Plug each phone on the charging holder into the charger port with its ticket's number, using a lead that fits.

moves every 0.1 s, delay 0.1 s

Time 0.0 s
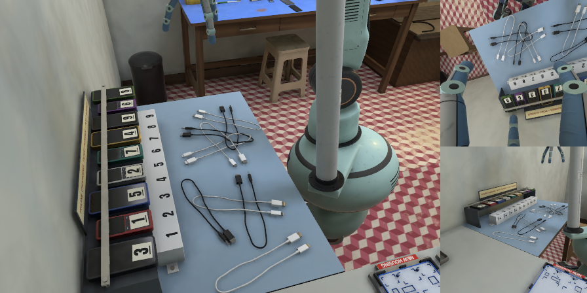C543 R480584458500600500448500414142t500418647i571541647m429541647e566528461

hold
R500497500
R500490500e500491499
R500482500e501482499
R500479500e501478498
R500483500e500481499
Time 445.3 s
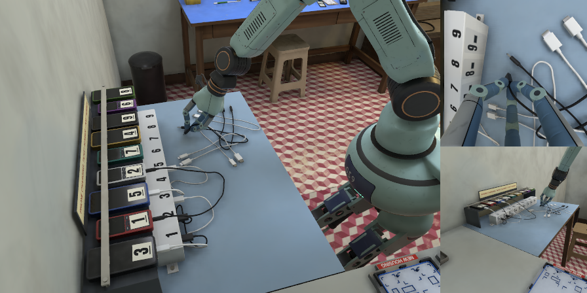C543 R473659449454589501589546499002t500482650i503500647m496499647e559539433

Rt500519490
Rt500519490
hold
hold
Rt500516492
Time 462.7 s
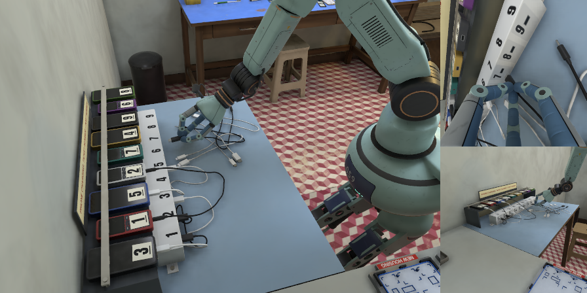C543 R465658436423557472556582514002t500491644i506505646m490505647e552546437

hold
hold
Rt500493503i497496497m505498498
Ri495494495m511495494
Ri494492494
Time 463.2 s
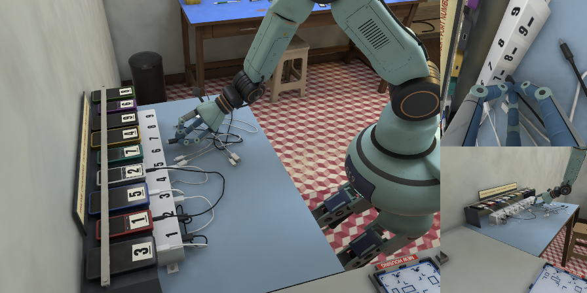C543 R464659436420554473552584515003t500490644i506505646m490505647e550547437

Ri491493494
Ri489496494m510498495
Ri487500494m510498495
Ri486502493
hold
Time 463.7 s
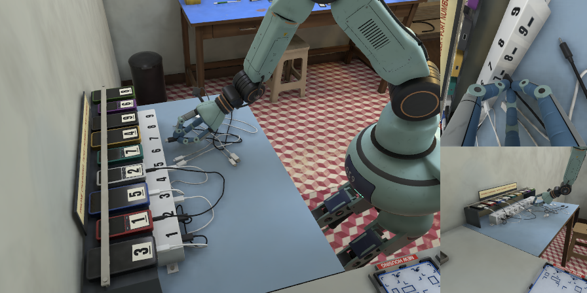C543 R464659436420554473552584515005t500484647i507500645m491500646e550547437

hold
R497502496502501501500i491499495
R494505492503502502500i487499491
Ri483499489
R498501498i480499487
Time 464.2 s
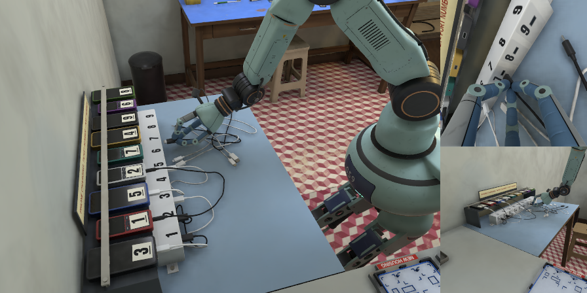C543 R463659434419554476551584516005t500484647i506501644m491500646e549548436

Ri477499485
Ri476500484
hold
hold
R499501502495493503500
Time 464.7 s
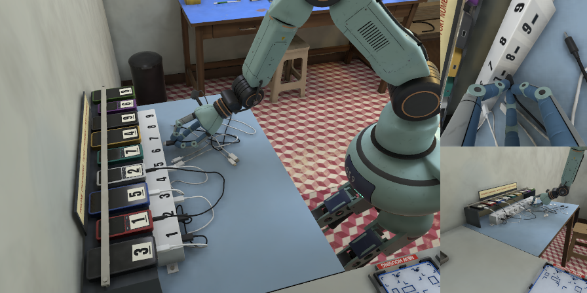C543 R462660433419553476551585516005t500484647i502502642m488501647e549548435

R498501503491487504500
R499501503493490503500
hold
hold
hold
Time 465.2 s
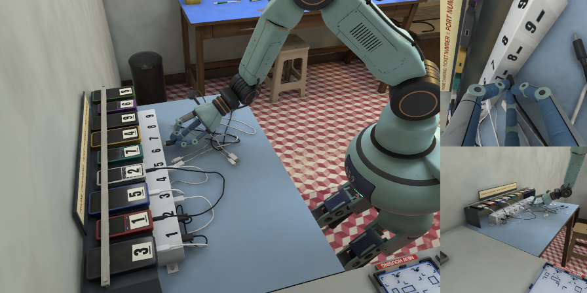C543 R462660434421547462545588515005t500484647i502503642m488501647e546552441

hold
R500499500
R500498499
R499497498
R499497498
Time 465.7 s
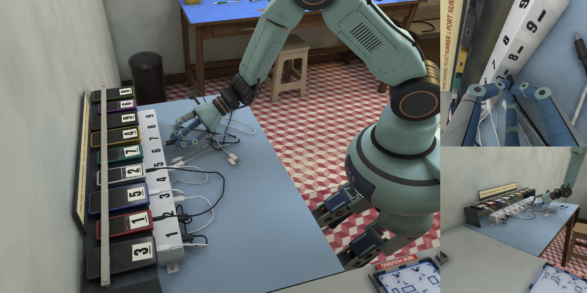C543 R462659434421547462545588515005t500484647i502503642m487501647e547552441

Ri499496499
Ri498494498
Ri497493498
Ri492494496
Ri487496494
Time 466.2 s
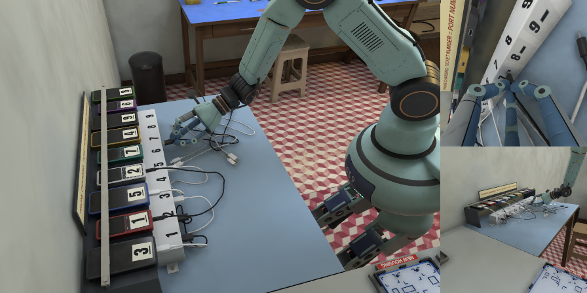C543 R462659433421547462545588515005t500484647i505499643m490499646e547551440

Ri484498491
hold
R500500501
hold
R500500502
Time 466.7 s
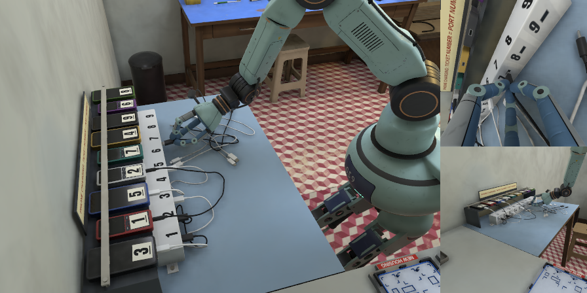C543 R462659433421547462545588515005t500484647i504499643m489499646e547551441

R500501502
hold
R500500501
hold
hold
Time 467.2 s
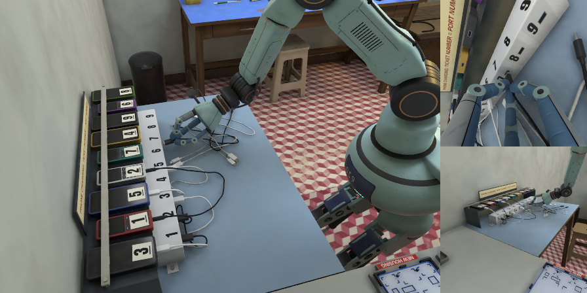C543 R462659434421547462545588515005t500484647i504499643m489499646e547552441

hold
R499500500497500499500
R499500501495500499500
R499500501496500499500
R499500500
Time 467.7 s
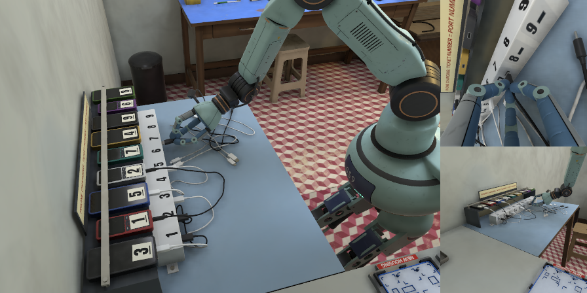C543 R462659434421547460546588512005t500484647i504499643m488499646e547552442

R498500499
R497501499
hold
hold
hold
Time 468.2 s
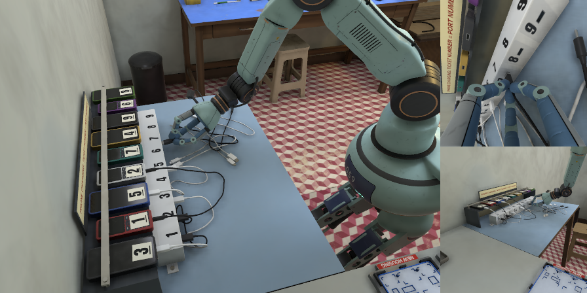C543 R461659434422547459547588511005t500484647i504499643m488499646e546553442

R498501499
R498503499
R496502499
R495500499
R493499498i497502498
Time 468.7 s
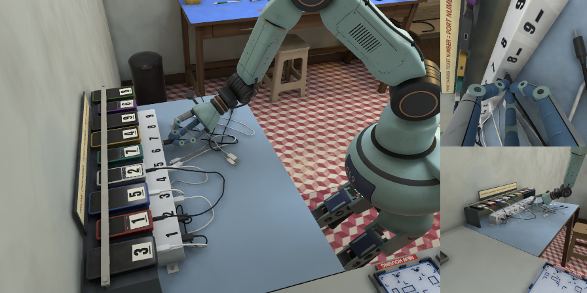C543 R461660434422547459547588511005t500484647i503499643m488499646e546553442

R492499497t500501500i495503497
Ri492503495
Ri488502493
Ri483499491
Ri481498491
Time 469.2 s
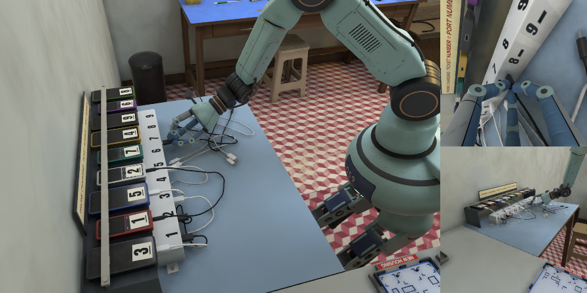C543 R460659434422547459547588511005t500485647i505503642m490503647e546553442

hold
hold
hold
R494499498
R493499497
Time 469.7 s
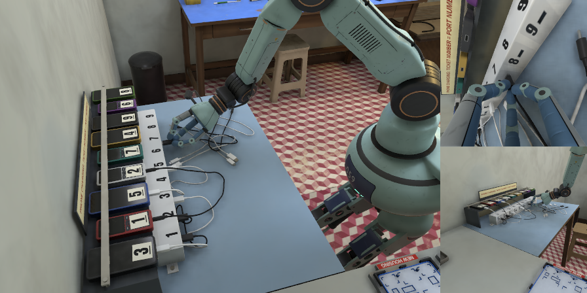C543 R460659434422547459547588511005t500485647i502503643m487502647e546553442

R492499496
R492499496
R492499496i499496498
R491499495i499492497
Ri499488496
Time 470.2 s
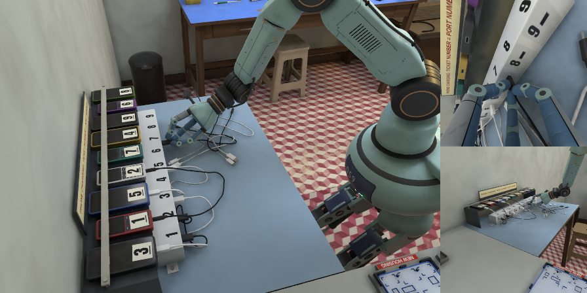C543 R458659434422547459547587511006t500485647i502505642m488504647e545553441

R491499496i496484495
Ri493481493
Ri495480494
hold
hold
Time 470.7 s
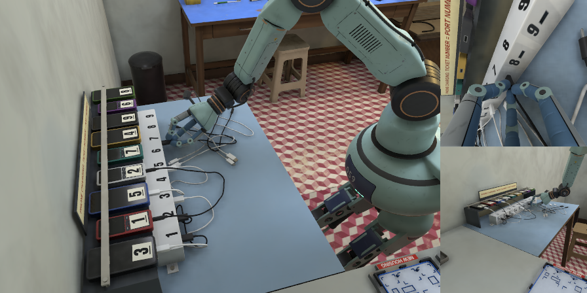C543 R459659434422548459548587511004t500485647i503502642m488501647e545554441

R492498496
R493499497
R495500497
R496500498
R498501498i498501499
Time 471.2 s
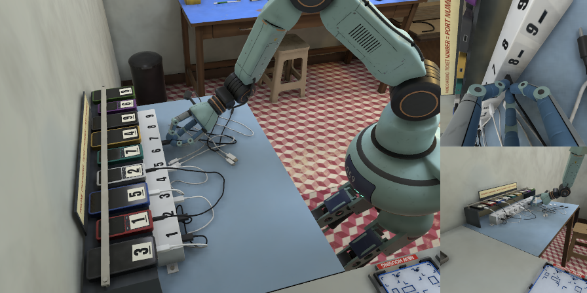C543 R459660434422547459547587511004t500484647i503499642m488499646e545554442

R499501499i496503498
R501502500t500502498i494504497
R502503501t500503498i491504497
R502502501t500503498i488503495
Ri484502493
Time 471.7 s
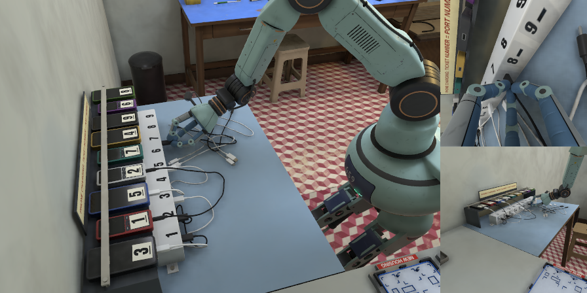C543 R459660434422547459547588511004t500485646i505501643m490501647e545554442

R502500500
hold
hold
Rt500491502i517510504m491510500
Rt500490502i520512504m490511499
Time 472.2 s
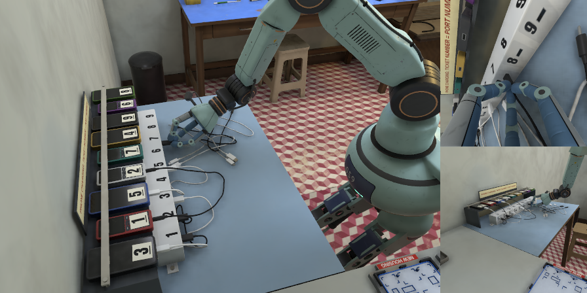C543 R459660434421547459547588511004t500486645i504502643m488501647e545554442

Ri522513504m489512499
Rt500498500i508504501m496505500
Rt500501500i499499500m500501501
Rm502498501
Rm502498500
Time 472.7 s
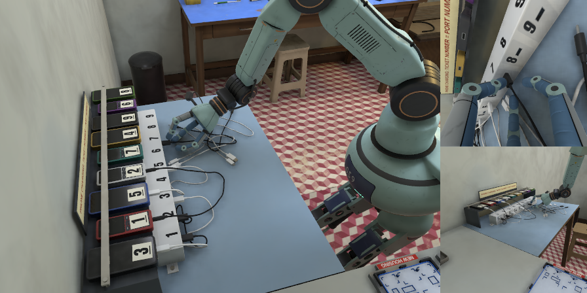C543 R460660434422547459547588511030t500478647i521512647m480512647e545554442

Rt500501500i498499500
hold
R501500500
R501499501
R502498501
R503496501
R506492501
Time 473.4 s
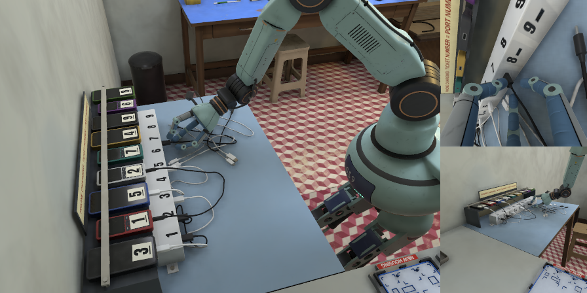C543 R460660434422547459547588511026t500479647i518511647m481510647e545554442

R509486502
R513480504
R515475504
R517472504
R517472504
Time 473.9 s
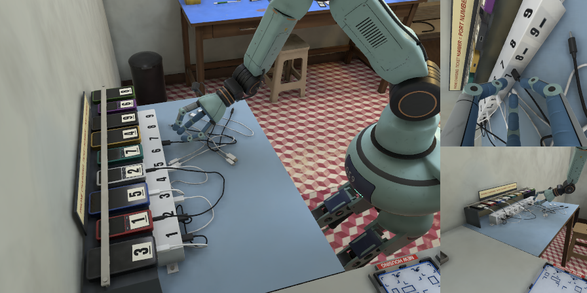C543 R466651436421547459547588511026t500479647i518511647m481510647e552546441

R514474504
R510481503
hold
hold
hold
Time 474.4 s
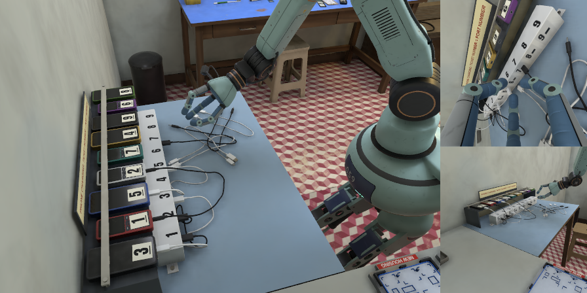C543 R472640438421547459547588511026t500479647i518511647m481510647e562538440

R500500500
R500501498500499499500t500506500i495497500m504498500
R497508488502497491500
R493517477506494483500t500506500i495497500m504498500
R489526467513494478500t500506500i495497500m504498500
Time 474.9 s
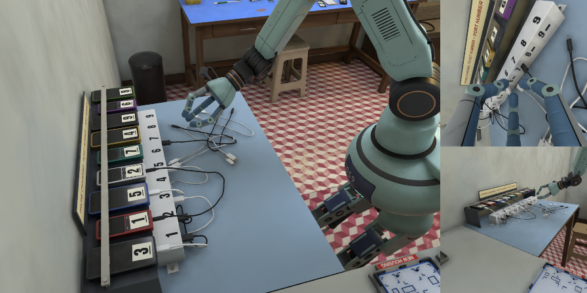C543 R472642435425551458551585513019t500483647i515509647m484509647e561538439

R485530463518495478500t500505500i495497500m504498500
R481528467517497485500m504497500
R480524475513498492500i498499499m503498500
R488515486507499496500t500505498i494496497m505497498
R496505495503500499500t500500499i499499500m502499500
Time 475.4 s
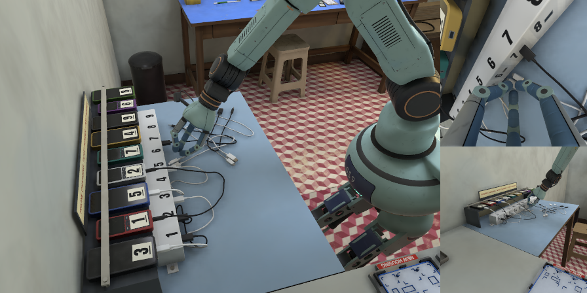C543 R465657419448580471572559537007t500490647i509506647m489506647e555542428

Rt500499500
hold
hold
hold
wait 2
R498504498
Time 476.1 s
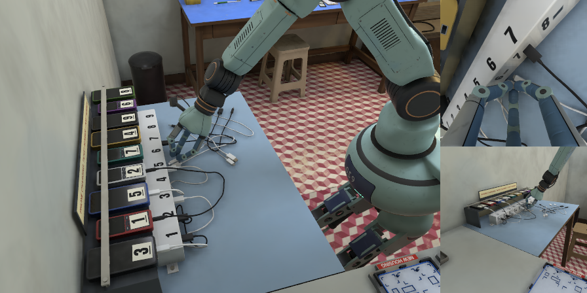C543 R464659417449582473572558538004t500490647i508505647m491505647e554543427

R496508496
R496508497
R498507498
R500505499
R500504500
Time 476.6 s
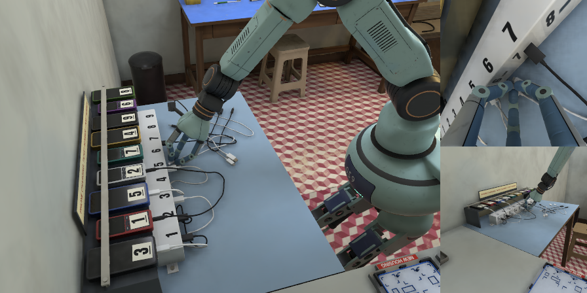C543 R462662416449582473572558538004t500490647i508505647m491505646e551545427

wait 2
Ri501502500
Rm500503501
hold
Rm499504501
Ri501502501
R502501500m499504502
R504501501m499504502
R507501502i501502501m499505502
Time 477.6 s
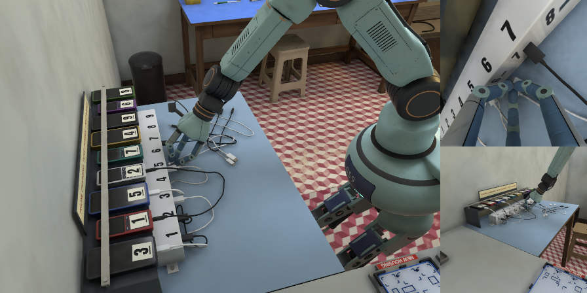C543 R463662416449581473572558538003t500490647i508505646m492504646e551546427

R509502503
R510502503m498505502
R511501503
R512501503i500499500
R512500503m499499500
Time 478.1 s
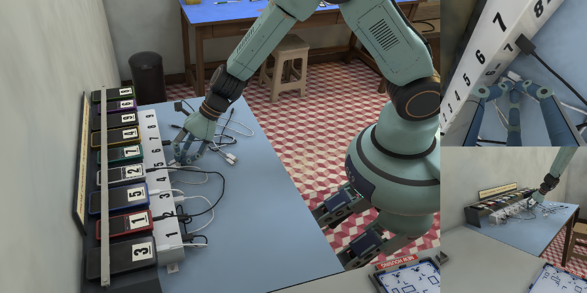C543 R467663418449581473572558538006t500490647i509506647m491507647e553544427

R513500503m500497499
R512500503m501497499
R512500503
R510500503
R508500502
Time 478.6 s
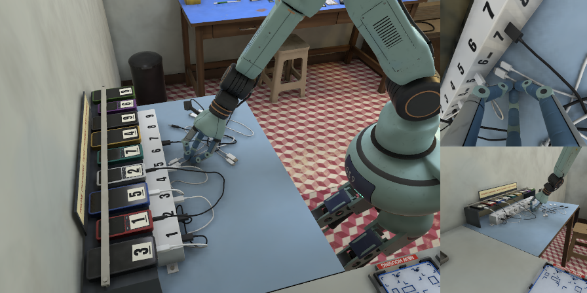C543 R474663420449581473572558538005t500490647i509505647m491505647e556541428

R505500501
R503500501
hold
hold
hold
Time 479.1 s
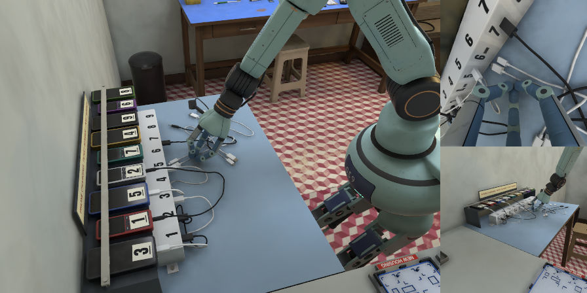C543 R476663420449581473572558538004t500490647i509505647m492505647e557540428

R495498498501497497500
R491495498503494494500
R490494498505493492500
R490494498505493492500
R490497498505494493500
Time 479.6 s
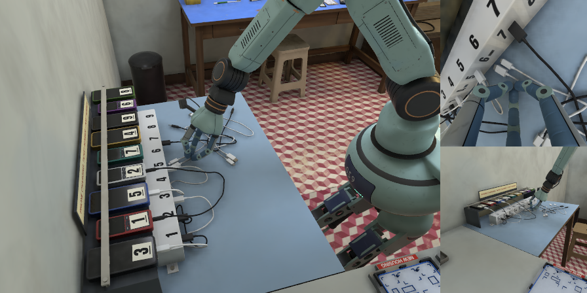C543 R473661419458587474573549547004t500490647i509505647m492505647e556541428

R490500498505494493500
R490502498505493492500
R491503499505494492500
R495502499503496496500
hold
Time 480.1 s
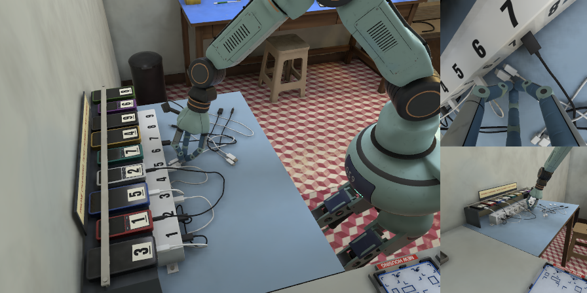C543 R469662419473594478573534559004t500490647i509505647m492505647e551546427

R500499500500500500500
hold
hold
Rt500494499i501501500m498501500
hold
Rt500493500
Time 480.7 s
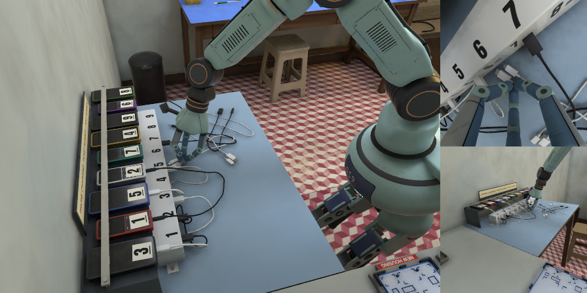C543 R469661419474594478573534559005t500489646i509505647m491505647e551546427

Rt500492501
hold
hold
hold
Rt500499500
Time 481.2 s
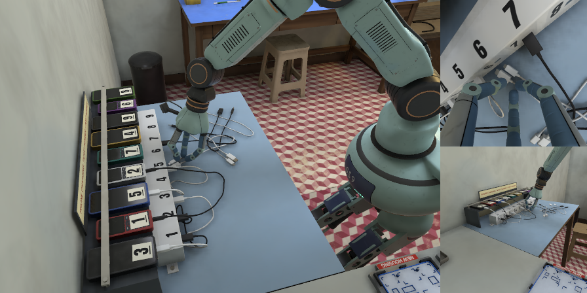C543 R469661419474594478573534559015t500477647i510506647m490506647e551546427

hold
hold
Ri504502500m497502500
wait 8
R500504500
R500507499
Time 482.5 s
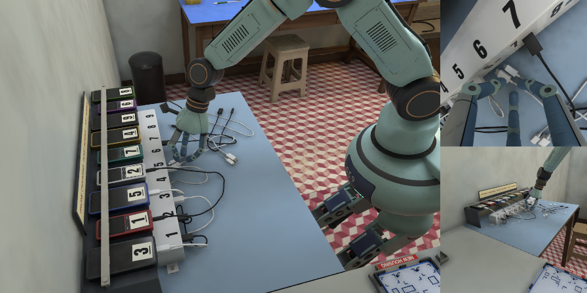C543 R469661419474594478573534559020t500477647i514508647m487508647e551546427

R500507499
R501506500
R501504500
hold
Ri499501500
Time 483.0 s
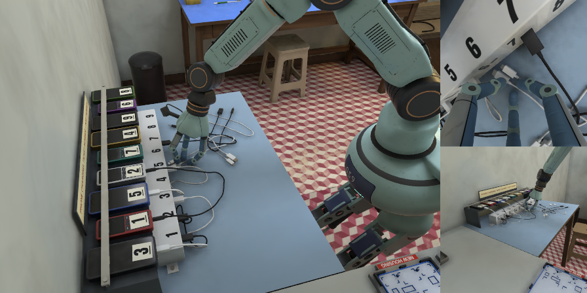C543 R469664418474594478573534559020t500477647i514507647m487507646e550547427

Ri499502500m499501500
Ri499503500
Rm499502501
Ri490497498m509496498
Ri486493496m514493496
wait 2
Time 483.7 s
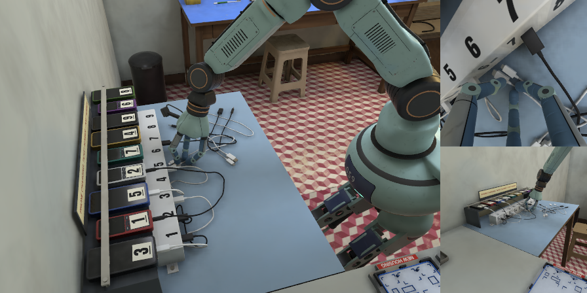C543 R469665418474594478573534559011t500477647i506505645m493505645e549547426

hold
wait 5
R500499500
R501498501
R502497502
R503496503
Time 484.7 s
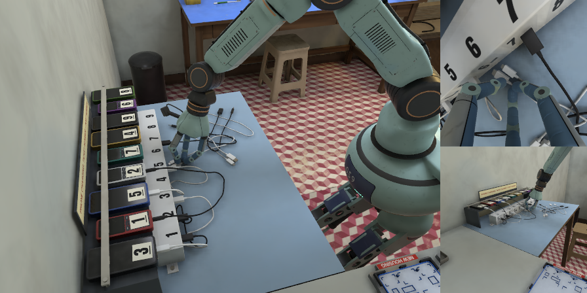C543 R469664419474594478573534559008t500477647i506502645m494501645e550547427

R504495503
R505495503
R504497502
hold
hold
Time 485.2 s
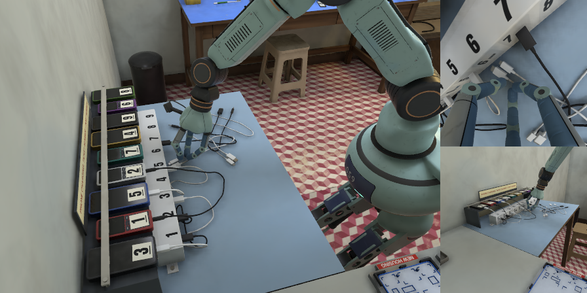C543 R471662420474594478573534559008t500477647i506502645m494501645e552545427

hold
R498499499497503504500
R497499499495506508500
R497499499494507510500
R497499499494508510500
R497499499494508510500
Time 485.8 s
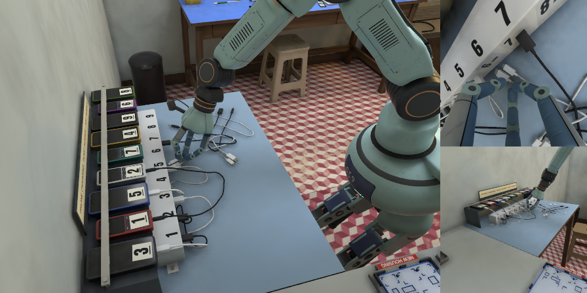C543 R470661419463589474573545552008t500477647i506502645m494501645e553544428

R498499498494508510500
R497500498495508510500
R497500499495507509500
R498500500497505505500
hold
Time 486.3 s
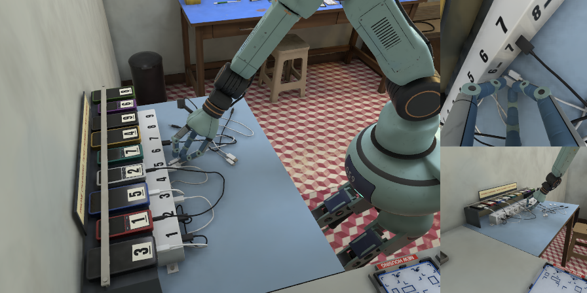C543 R467661418444578472570562536008t500477647i506502645m494501645e554543428

R500499499499500501500
hold
R500500500500500500500
hold
Rt500506501i504504500m496505500
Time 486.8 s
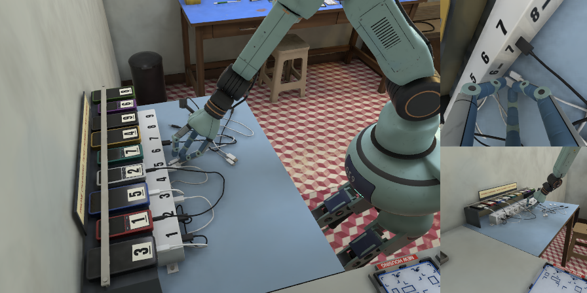C543 R467660418442577472569564534008t500477647i506502645m494501645e554543428

Rt500513497
Rt500513496i504503500
Rt500514494i505503500m496503500
Rt500513495i505503500m495503500
Rt500512495i505503500
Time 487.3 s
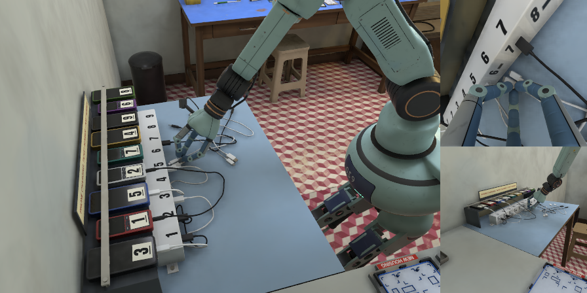C543 R467660418442577472569564534005t500491643i510506645m490506645e554543428

Rt500511494i505503500m494503500
Rt500509495i506503500m494503500
Ri507504501m493504501
Ri507504501m493504501
Ri508504501m492505501
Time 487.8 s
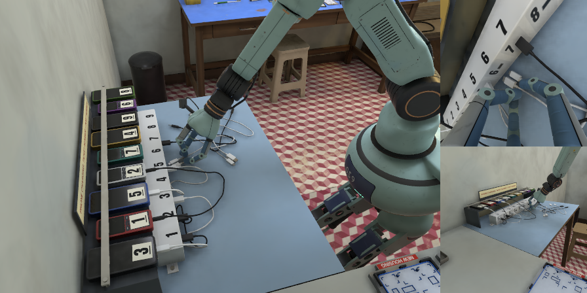C543 R467660418442577472569564534017t500508635i518510645m482510645e554543428

Ri506503501
Rt500500499
Rt500499499i505503500m495503500
hold
Rt500500499i503502500
